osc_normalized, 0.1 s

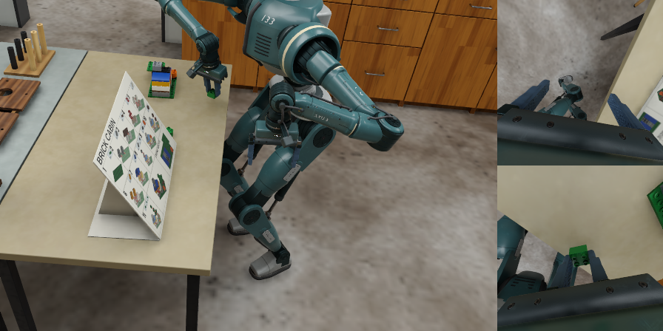R 214 -117 820, -19 -11 -98, 56 -83 -1, 30. L 249 419 924, -1 0 -100, 92 -40 -1, 110. Base. Camera 819 1332 1802, -37 -67 -64, -91 40 10

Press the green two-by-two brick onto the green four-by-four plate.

[0.071, -0.114, 0.079, -0.004, 0.001, 0.071, 0.63, 0.000, 0.000, 0.000, 0.000, 0.000, 0.000, -1.00, 0.000, 0.000, 0.000]
